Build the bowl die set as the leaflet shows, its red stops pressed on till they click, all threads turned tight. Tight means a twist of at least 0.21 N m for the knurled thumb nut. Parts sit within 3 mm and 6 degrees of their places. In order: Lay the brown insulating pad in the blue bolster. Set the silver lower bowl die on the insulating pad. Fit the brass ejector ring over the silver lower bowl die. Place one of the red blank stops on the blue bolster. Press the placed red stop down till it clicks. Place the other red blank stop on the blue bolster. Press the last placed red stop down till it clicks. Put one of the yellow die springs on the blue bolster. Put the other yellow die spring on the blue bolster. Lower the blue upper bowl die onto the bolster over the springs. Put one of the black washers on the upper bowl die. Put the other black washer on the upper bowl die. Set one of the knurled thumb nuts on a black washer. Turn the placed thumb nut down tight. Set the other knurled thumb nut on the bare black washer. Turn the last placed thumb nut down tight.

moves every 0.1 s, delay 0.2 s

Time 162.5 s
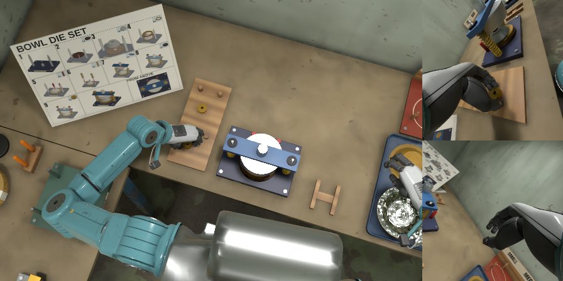C574 R607811317483586548476449583019t515530625i523564625m506564625e648758211 L476867351500600499406500467030t515476624i524432625m506431625e407809292

Lt500501500i500503500m500500499
Lt500495499i500502499m500502499
Lt501489497i499503498m500504498
Lt501485496i499505498m500506498
Lt501489497i499504499m500505498
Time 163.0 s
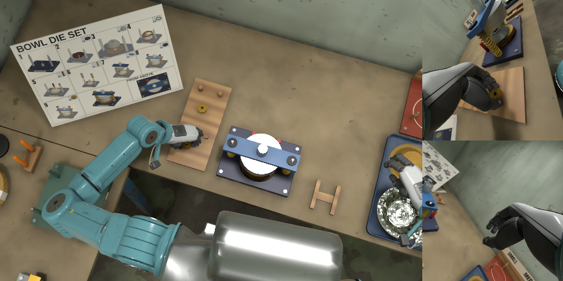C574 R607811317483586548476449583019t515530625i523564625m506564625e648758211 L476867351500600499406500467025t515475625i524436626m506434625e407809292

Lt501489498i499506499
hold
Lm500506498
hold
L501495500t501488496
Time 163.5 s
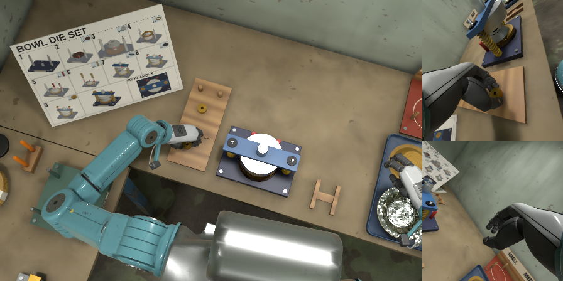C574 R607811317483586548476449583019t515530625i523564625m506564625e648758211 L476867351500600499406499467023t515473624i524436625m506435625e407809292

L502486500
L506475499501499500500i499506498
L511465497500498500500t501488497
L516458496500496500500
L520453495500493500500
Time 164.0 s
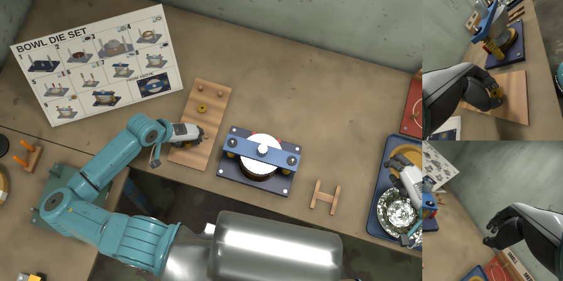C574 R607811317483586548476449583019t515530625i523564625m506564625e648758211 L477861351500600500406500467022t515473624i524436625m507435625e406808293

L522451494500491500500
L523451493500490500500
L524452493500489500500
L526453493500489499500e526507528
L531457492500489499500
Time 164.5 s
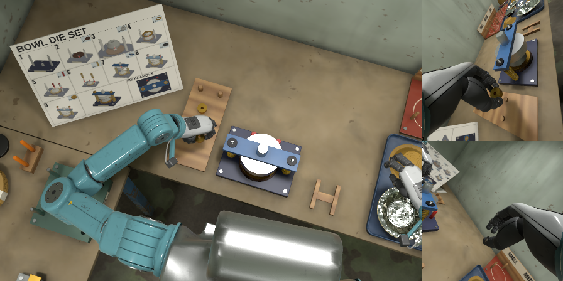C574 R607811317483586548476449583019t515530625i523564625m506564625e648758211 L488836348499600500411500455022t515473624i524436625m507435625e408806300

L538464490499490500500
L545474488499490500500
L550486487500490500500
L552495485500490500500e554500527
L552502485500490499500e548492525
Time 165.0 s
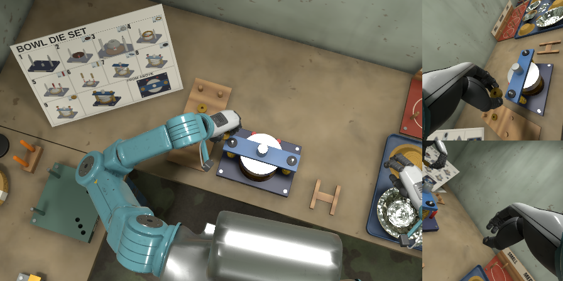C574 R607811317483586548476449583019t515530625i523564625m506564625e648758211 L506816343500600500422500438022t515473624i524436625m507435625e429809318

L551509486500489499500e548496515
L550515487500489499500
L547519487500491500500
L543522488500493500500
L534522490500496499500e525501498
